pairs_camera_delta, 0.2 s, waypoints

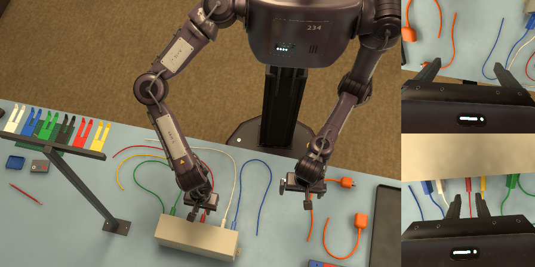R 8 269 1591, 6 52 85, -97 -18 17, 29. L 326 195 1486, 8 44 89, -99 -9 13, 110. Base. Camera 1659, -7 -44 -89

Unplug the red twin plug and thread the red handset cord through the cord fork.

R: position x=-2 y=+20 z=+16 rotation rx=+0.1 ry=+0.3 rz=+0.4 | L: position x=+0 y=+0 z=+0 rotation rx=-0.1 ry=-0.1 rz=+0.0
